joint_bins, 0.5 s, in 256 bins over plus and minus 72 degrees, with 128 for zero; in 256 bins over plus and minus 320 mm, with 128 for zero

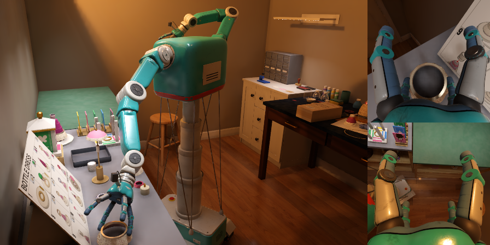R joints -2 124 37 143 -62 40 -34, 309 -188 464, 49 48 -73, 35 -87 -34, 126, tips 0 -73 123, 72 0 123, 0 72 123, -72 0 123. L joints -23 71 -112 38 -14 -24 16, -305 905 76, -31 81 -50, 53 59 61, 126, tips 0 77 121, 77 0 121, 0 -68 124, -65 0 124. Torso joints 543. Base. Camera -896 1397 664, 53 -78 -34, -83 -56 1

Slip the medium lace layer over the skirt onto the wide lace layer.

128 128 128 128 128 128 128 255 128 128 128 128 128 128 128 128 128 128 128 128 129 139 129 145 124 121 128 235 128 128 128 128 128 128 128 128 128 128 128 128 128 128 128 128
